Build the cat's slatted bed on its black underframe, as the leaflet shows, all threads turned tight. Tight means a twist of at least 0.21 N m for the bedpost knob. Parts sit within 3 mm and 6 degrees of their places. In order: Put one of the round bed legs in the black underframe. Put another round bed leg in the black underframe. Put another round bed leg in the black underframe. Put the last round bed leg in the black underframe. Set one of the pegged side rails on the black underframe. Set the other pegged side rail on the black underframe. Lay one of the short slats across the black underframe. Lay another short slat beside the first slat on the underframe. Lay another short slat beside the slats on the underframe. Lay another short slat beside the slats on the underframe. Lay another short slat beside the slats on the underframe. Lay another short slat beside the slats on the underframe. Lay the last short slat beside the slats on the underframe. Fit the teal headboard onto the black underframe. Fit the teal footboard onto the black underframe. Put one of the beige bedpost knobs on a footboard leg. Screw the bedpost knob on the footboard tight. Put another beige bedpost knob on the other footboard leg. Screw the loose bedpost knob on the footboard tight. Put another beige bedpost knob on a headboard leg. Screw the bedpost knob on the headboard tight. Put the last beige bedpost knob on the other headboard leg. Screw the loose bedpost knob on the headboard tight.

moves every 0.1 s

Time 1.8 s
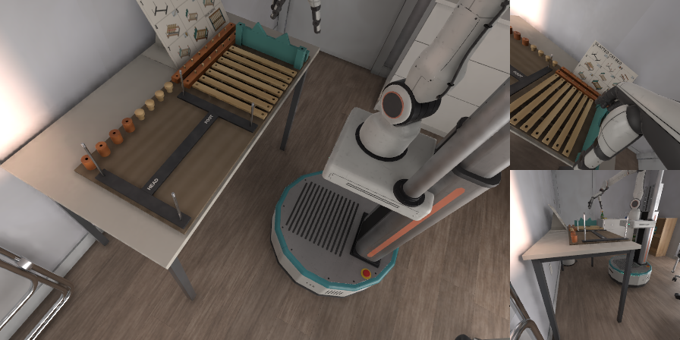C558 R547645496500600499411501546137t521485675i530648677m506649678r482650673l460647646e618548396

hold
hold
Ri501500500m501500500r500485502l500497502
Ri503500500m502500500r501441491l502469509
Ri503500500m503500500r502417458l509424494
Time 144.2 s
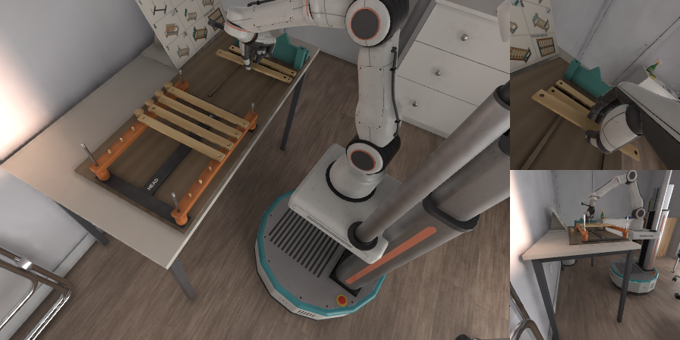C558 R512687493502600506548494588022t521544677i534587679m508588678r486558581l469559574e570580397

R490450484r500502498
R483459473
R478471464
R473483457
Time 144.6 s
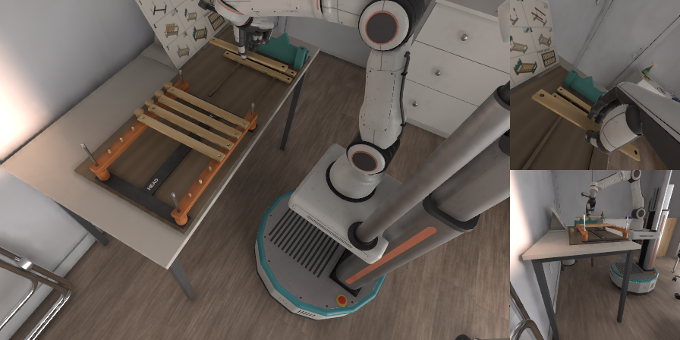C558 R506669482502600506548494587022t521544677i534587679m508588678r486560580l469559572e574578390

R472491455
R472497454
R471499452
R471499453
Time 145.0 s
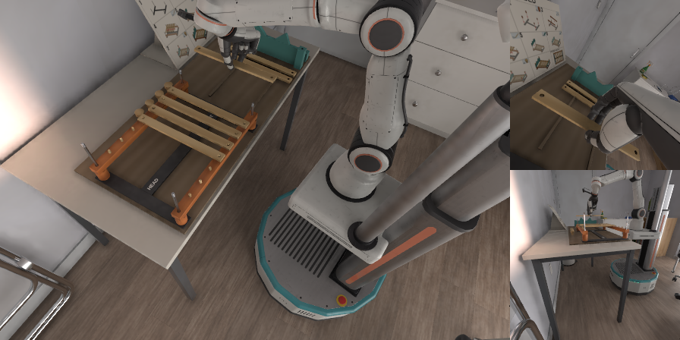C558 R494667462502600507548493587022t521544677i534587679m508588678r486560580l469559572e572578385

R471499453
R471499453
R471500453
R471499454
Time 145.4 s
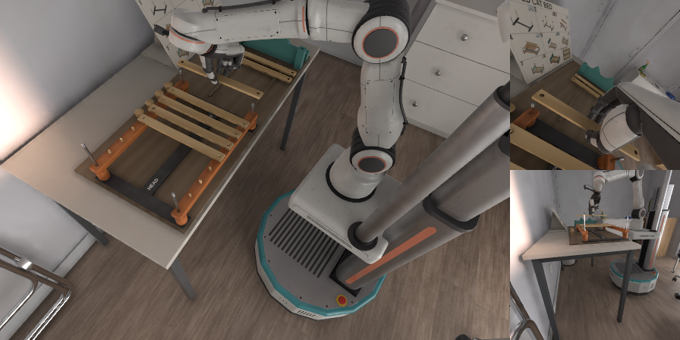C558 R482666442503600507548493587022t521544677i534587679m508588678r486560580l469559572e566579382

R471499454
R472499453
R472499454
R471499453
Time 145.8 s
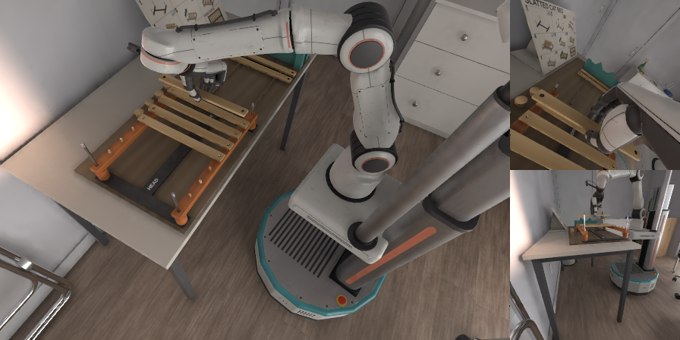C558 R470665421503600507548493587022t521544677i534587679m508588678r486560579l469559572e558582377

R472499454
R471499453498499500500
R472500455
R473504455
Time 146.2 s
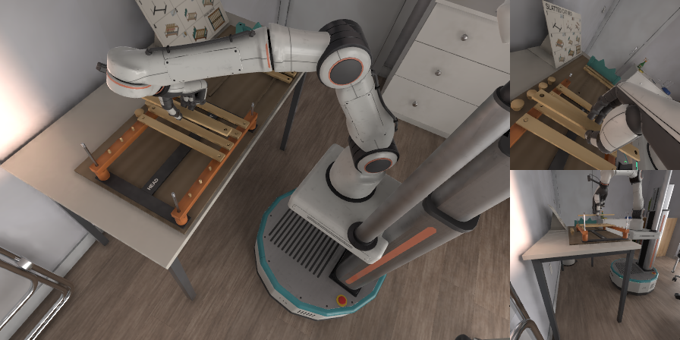C558 R458665401503600506548493588022t521544677i534587679m508588678r486560579l469559572e547588371

R475511458
R481522468
R487532479
R494532490
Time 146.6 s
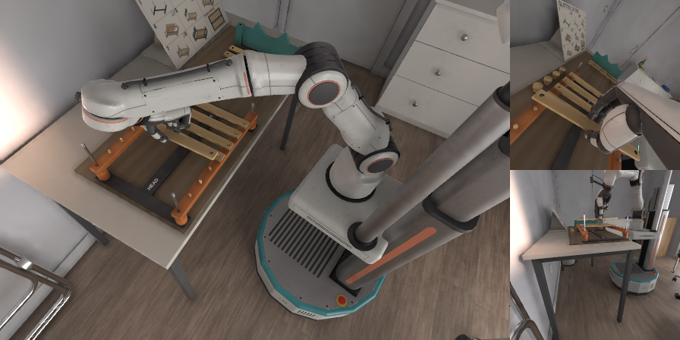C558 R450674387503600506548493588022t521544677i534587679m508588678r486560579l469559572e538596366

R498525496
R501513499
hold
R501499501
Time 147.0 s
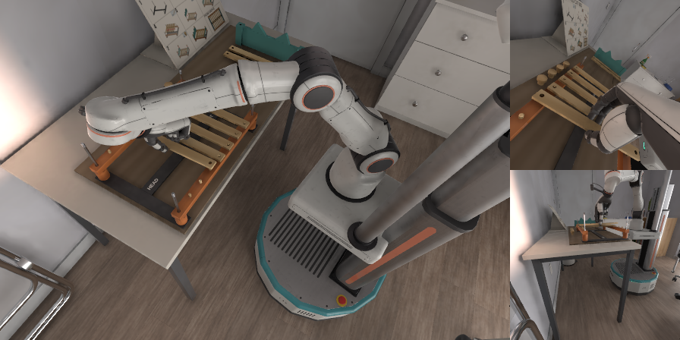C558 R449681385503600506547494588022t521544677i534587679m508588678r486560579l469559572e537597365

hold
hold
hold
hold
R502501500501501501500
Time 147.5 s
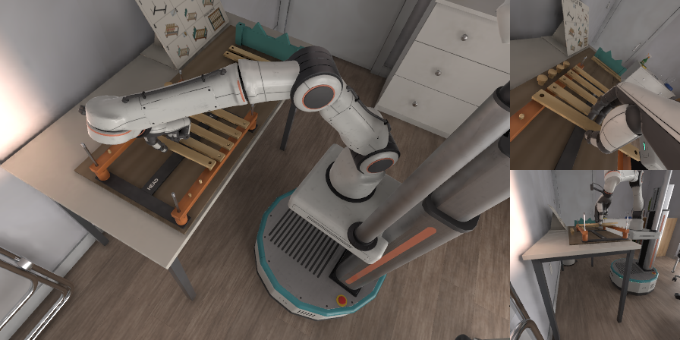C558 R449681386503600506548494588022t521544677i534587679m508588678r486560579l469559572e537597365

R502504500501502502500
R502506500501501502500
R502506500
R502504499502500500500
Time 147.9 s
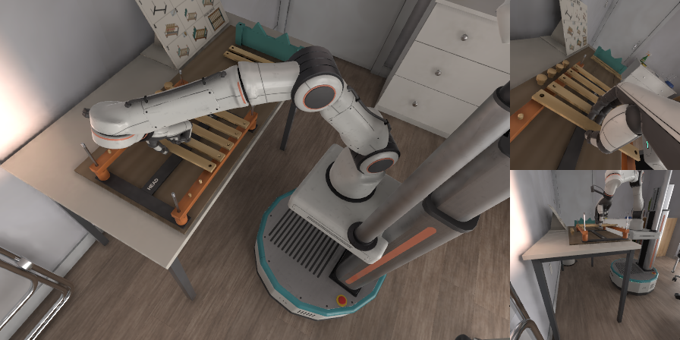C558 R449684386501600507549493587022t521544677i534587679m508588678r486560579l469559572e537597365

R501503499504500499500
R500502499505500498500
R500502498505500497500
R500502499505500497500
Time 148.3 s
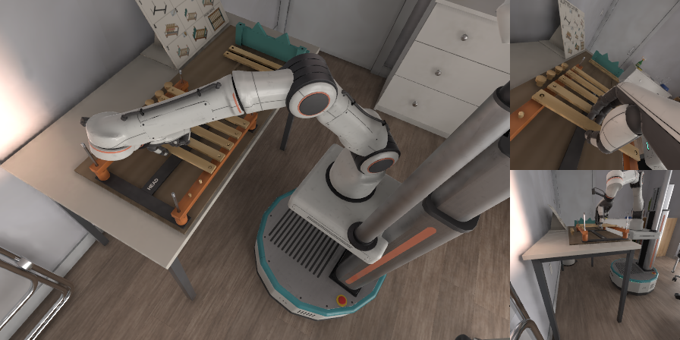C558 R449685385504599514549486586022t521544677i534587679m508588678r486560579l469559572e535600363

R501503499504500497500
hold
R501500500501500500500
hold
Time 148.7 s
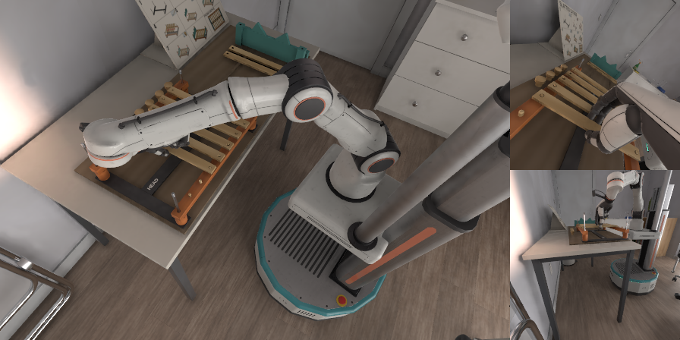C558 R449686385506598517548482586022t521544677i534587679m508588678r486560579l469559572e533602362

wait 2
R501499499t503518495i498490497m500492497
Rt500499500i500499500m500499500
Ri500501500m500501500
Rt500499500i500501500m500501500
Rt500499500i500502500m500502500
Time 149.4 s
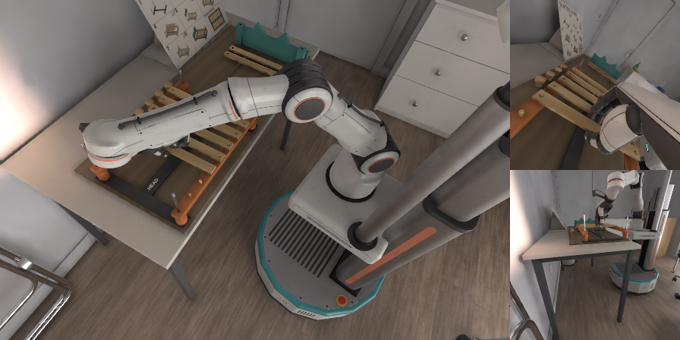C558 R449686385506598517548482586026t521542677i534589679m509590678r486560579l469559572e533602362

Rt500498500i500502500m500502500
R501498500t500495500i500506499m500505499r500500504l500498504
Rt500497500i500504499r500498505
Rm500502500r500497511l501498508
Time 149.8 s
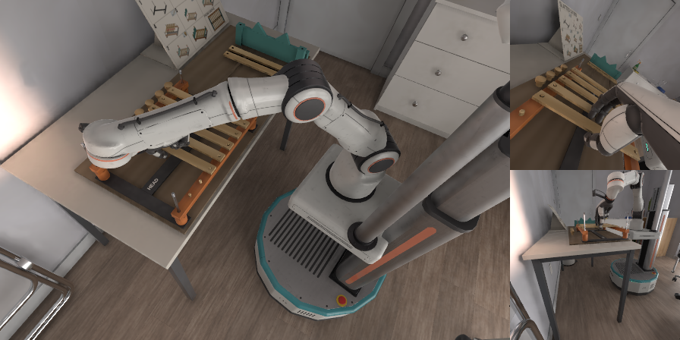C558 R449686385506598517548482586035t521538677i534594678m509594677r486559583l469557575e533602362

R501496500r500498508l501499506
R502487500r500499506
R504479503t501501500i500499500m500499500r500500503l500500502
R509479512m500499500r500500503l500500502
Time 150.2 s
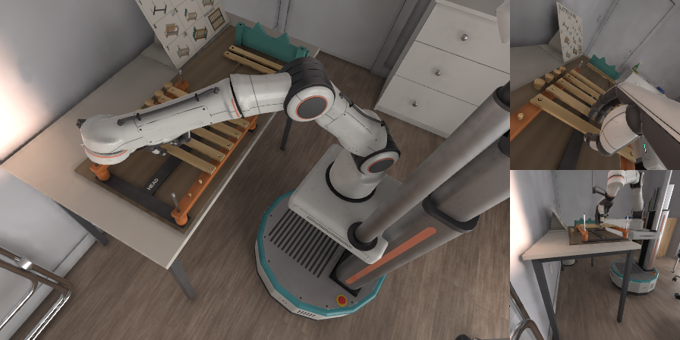C558 R450681385505598517548482586035t521538677i534594678m509594678r486557592l469556582e534601362

R515486523499500500500i500499500l500500502
R523493534t500501500
R528497543499500501500l501499501
R530499546499500501500l501499501
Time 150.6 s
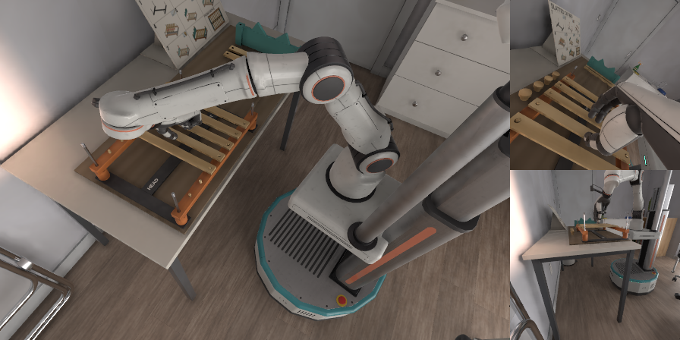C558 R457677399505599516548484586033t521540677i534593678m509594678r486557594l469556584e542592368

R530499547499500500500
R530499546
R530500546499501500500
R530500546
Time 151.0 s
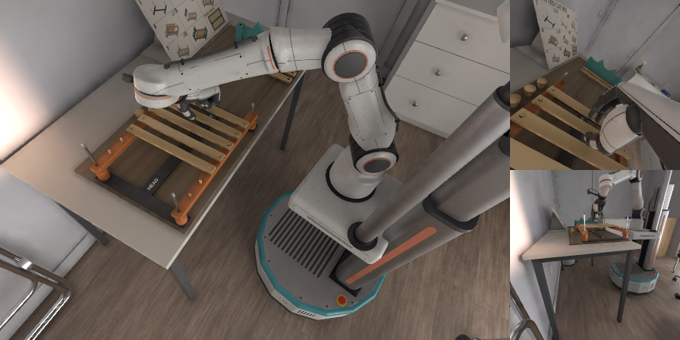C558 R469678419504599513548486587033t521540677i534593678m509594678r486557594l470555584e553585376

R530499547500500500500
R530499546500500500500
R530499546500500500500
R530499547500500500500
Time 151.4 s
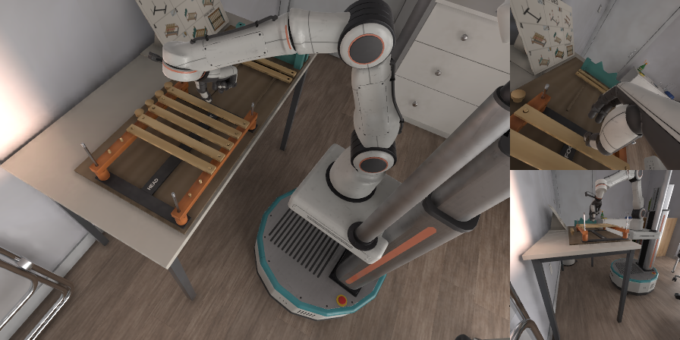C558 R481678440504599511548488587033t521540677i534593678m509594678r486557594l470555584e562581382

R529499546500500500500
R530500547500500500500
R530500547500500500500
R530500547500500500500
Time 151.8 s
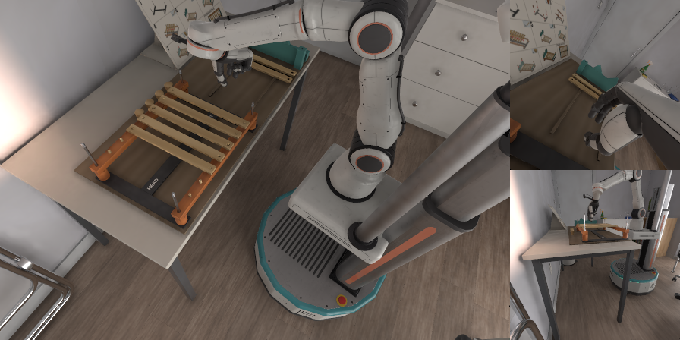C558 R492678460504600509548490587033t521540677i534593678m509594678r486557594l470555584e568579386

R529499546500500500500
R529499546500500500500
R530499547500500501500
R530499546
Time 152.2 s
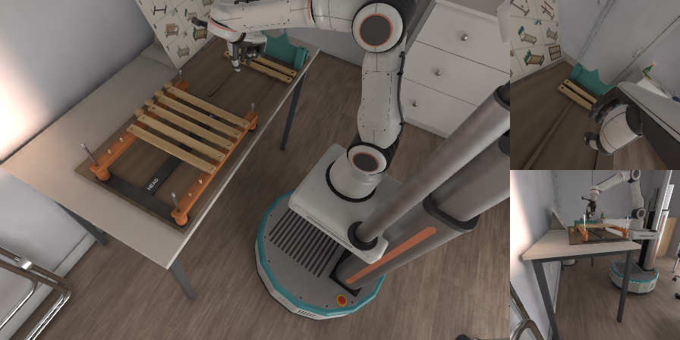C558 R504679480503600507548493588033t521540677i534593678m509594678r486557594l470555584e571579391

R530501546500500500500
R528506545
R525514541
R519525530501500500500
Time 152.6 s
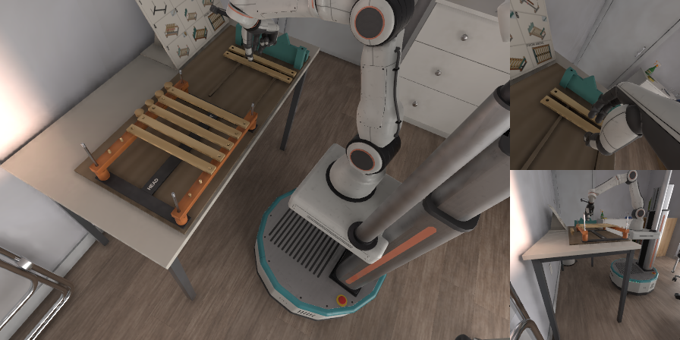C558 R515682500503600505547494588033t521540677i534593678m509594678r486557594l470555584e571581398

R512532519
R506530509
R502523503
R501511500
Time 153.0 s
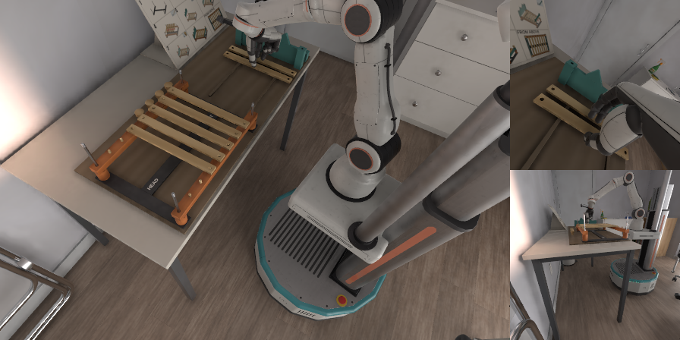C558 R518694505503600505547494588033t521540677i534593678m509594678r486557594l470555584e568583404

hold
R500498499
hold
hold
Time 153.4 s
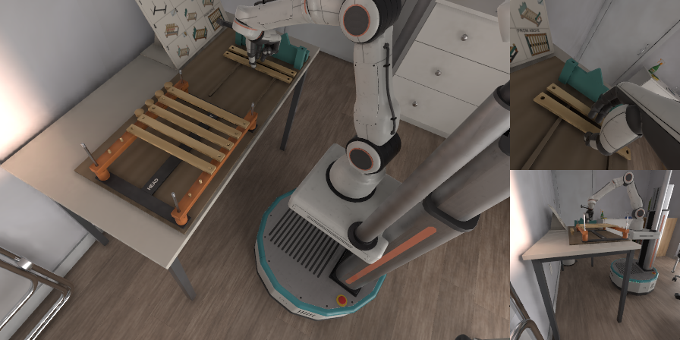C558 R518695505503600506547494588033t521540677i534593678m509594678r486557594l470555584e568584404

hold
R500506499499500500500
R500512498
R499510496
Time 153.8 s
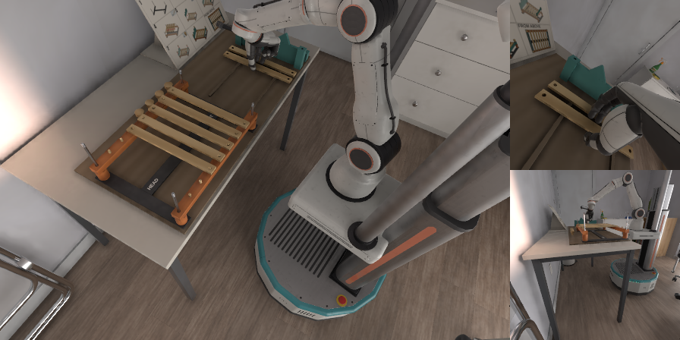C558 R518699505503600505547495588033t521540677i534593678m509594678r486557594l470555584e567584405

R497503493500501500500
R496499492
R497499493
R500499499
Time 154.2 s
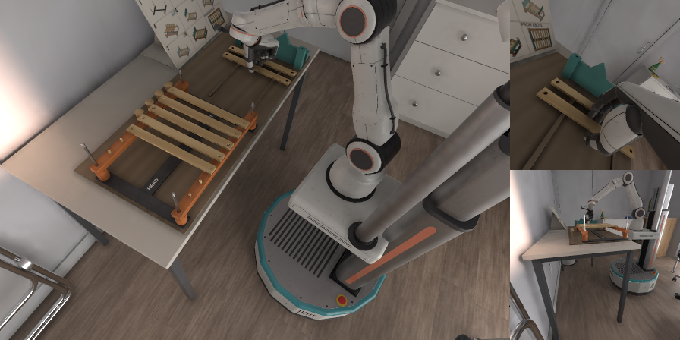C558 R516699502503600505548494587033t521540677i534593678m509594678r486557594l470555584e567584404

R504499504
R504503505
R502506502t500503500i500497500m500497500
R501505500t500505500i500495500m500495500
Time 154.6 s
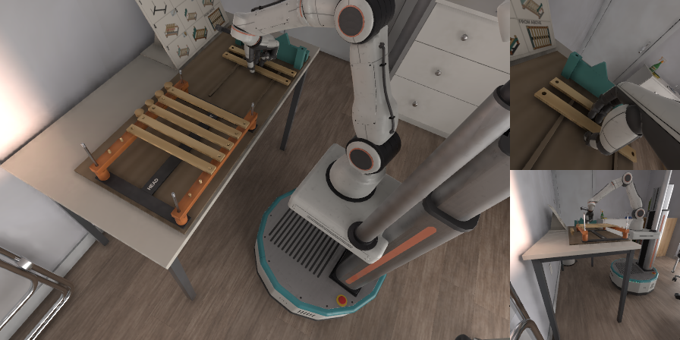C558 R517701504503600504548495587030t521541677i534592678m509592678r486557594l470555584e566585406

R501502499t500505500i500495500m500495500
Rt500505500i500495500m500495500
Rt500506498i499497499m500497499r500500499
Rt502520494i498491497m500492496r500501496l500501497
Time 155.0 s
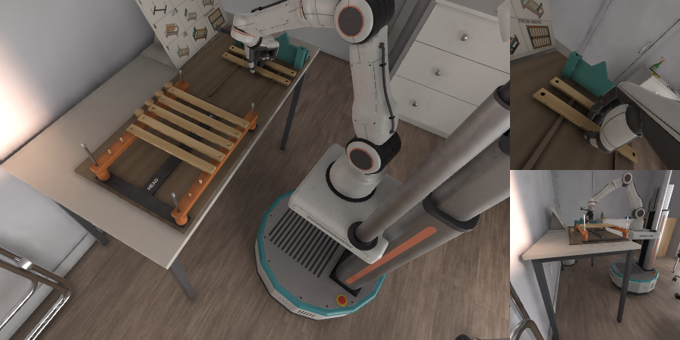C558 R517701504503600505548494587024t521543677i534589678m509589678r486557593l470555584e566585406

Rt503532489i497486495m499487494r500500496l501500496
Rt504534487i498484494m499485493r500500496l501501496
Rt504534487i498483494m499484493r500500496l501501496
Rr500500496
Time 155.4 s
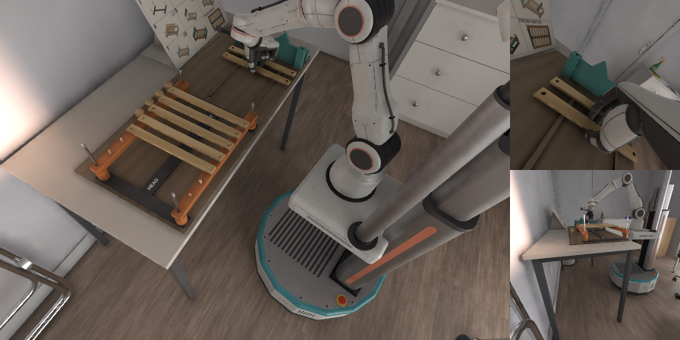C558 R517701504503600505548494587022t522546676i534589678m509588678r486557588l470557579e566585406

Rr500501496l500501497
R501497500r500501496l500501497
R501488500
R501476499r499501496l500501497
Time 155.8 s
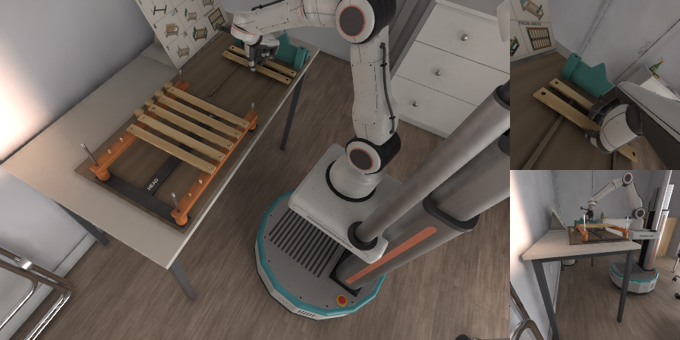C558 R517698504503600505548494587022t522546676i534589678m509588678r486558583l470558575e566585405

R500462499
R498453497
R495448491r500502498l500501498
R490451483
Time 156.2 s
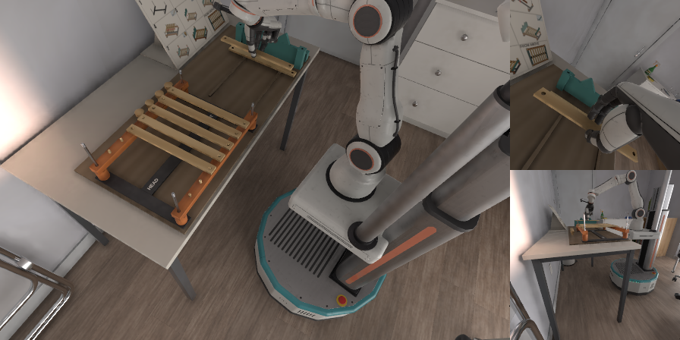C558 R516678501503600505548494587022t522546676i534589678m509588678r486559580l469559573e572581399

R483460472
R478470463
R474483457
R472492455
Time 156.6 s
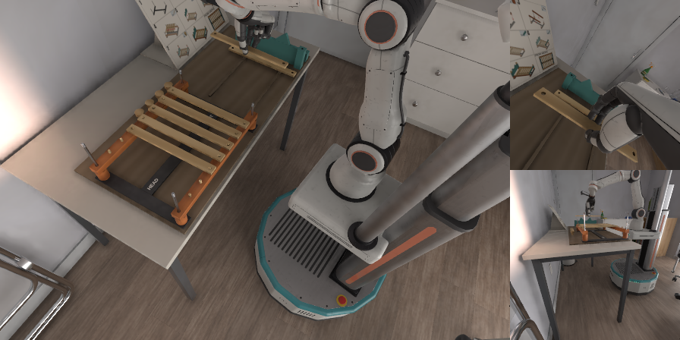C558 R506667485503600506548494587022t522546676i534589678m509588678r486560580l469560572e574578392

R472498453
R472499453
R472500453
R472500453
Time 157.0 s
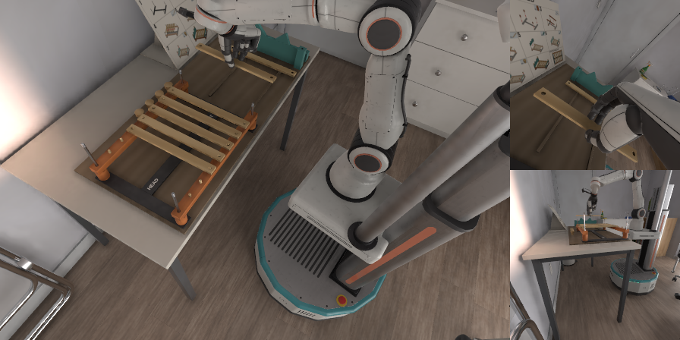C558 R495666464503600506548493587022t522546676i534589678m509588678r486560580l469560572e572578387

R472499453
R471499453
R471499453
R471500453
